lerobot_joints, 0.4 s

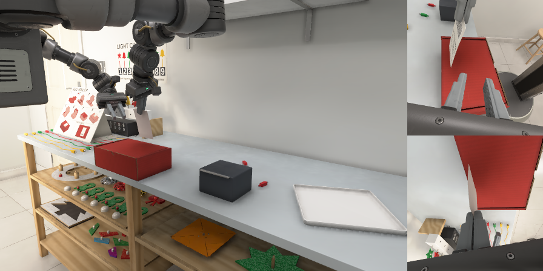R joints 93 17 -96 102 -59 -12 84, 557 3 1016, 27 40 -88, -96 8 -26, 0. L joints 93 30 -121 75 -24 56 -133, 560 126 985, -32 -75 -57, -92 39 0, 28. Torso joints 787. Base. Camera -158 -708 1149, 83 51 -22, 52 -85 1
{"right_j1.pos": 93.0, "right_j2.pos": 17.0, "right_j3.pos": -95.6, "right_j4.pos": 101.5, "right_j5.pos": -59.2, "right_j6.pos": -11.8, "right_j7.pos": 83.9, "right_grip.pos": 0, "left_j1.pos": 92.5, "left_j2.pos": 29.7, "left_j3.pos": -121.4, "left_j4.pos": 74.9, "left_j5.pos": -24.2, "left_j6.pos": 56.4, "left_j7.pos": -133.4, "left_grip.pos": 25, "t1.pos": 786.6, "forward.pos": 0.0, "left.pos": 0.0, "turn_left.pos": 0.0}

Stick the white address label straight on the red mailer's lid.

{"right_j1.pos": 89.3, "right_j2.pos": 17.0, "right_j3.pos": -97.0, "right_j4.pos": 103.3, "right_j5.pos": -57.1, "right_j6.pos": -17.0, "right_j7.pos": 82.8, "right_grip.pos": 0, "left_j1.pos": 92.5, "left_j2.pos": 29.8, "left_j3.pos": -121.4, "left_j4.pos": 75.1, "left_j5.pos": -24.2, "left_j6.pos": 56.3, "left_j7.pos": -133.4, "left_grip.pos": 25, "t1.pos": 786.6, "forward.pos": 0.0, "left.pos": 0.0, "turn_left.pos": 0.0}
